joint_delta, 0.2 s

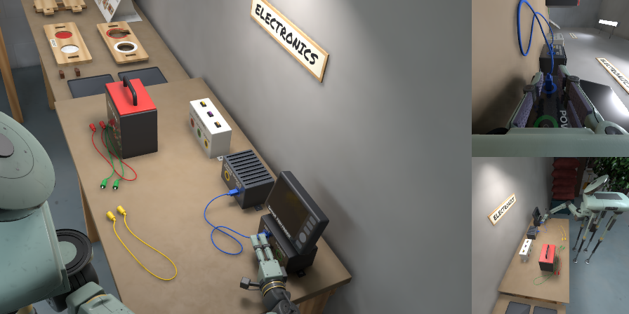R joints 71 94 -110 94 15 57 156, 755 0 49, 23 97 -3, 0 3 100, 26. Torso joints 591. Base. Camera 210 -703 1146, 39 64 -66, 89 -44 10

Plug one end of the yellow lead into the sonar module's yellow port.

R552571511555490522523500 B500500500
